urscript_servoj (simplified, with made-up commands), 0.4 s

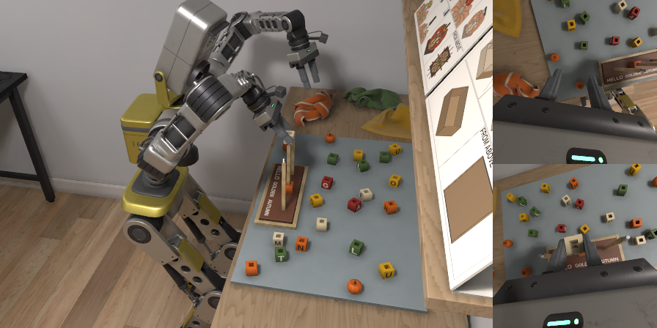R joints 143 15 -105 123 94 -74 106, 376 -10 241, 64 0 -76, 0 -100 0, 29. L joints 147 67 -117 112 113 -85 19, 409 276 275, 34 -16 -93, -42 -91 0, 47. Torso joints 336. Base. Camera 538 -1213 1027, -19 78 -59, 98 21 -4
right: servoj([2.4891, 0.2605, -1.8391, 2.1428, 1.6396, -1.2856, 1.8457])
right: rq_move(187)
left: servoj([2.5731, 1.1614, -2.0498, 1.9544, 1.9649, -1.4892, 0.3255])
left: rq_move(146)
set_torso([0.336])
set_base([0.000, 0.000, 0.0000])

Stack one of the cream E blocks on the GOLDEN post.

right: servoj([2.4313, 0.2145, -1.9050, 2.2037, 1.5231, -1.2406, 1.9724])
right: rq_move(210)
left: servoj([2.5723, 1.1620, -2.0505, 1.9549, 1.9640, -1.4883, 0.3251])
set_base([0.000, 0.000, -0.0001])
